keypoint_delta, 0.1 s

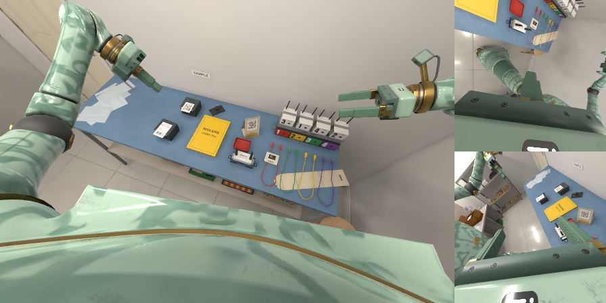R 320 326 331, -85 44 30, 46 34 82, 110. L -230 361 444, 62 77 -15, 75 -64 -18, 0. Base. Camera 1759, 0 87 49, 100 0 0

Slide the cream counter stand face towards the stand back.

R511502499550593465523524493 L500500500
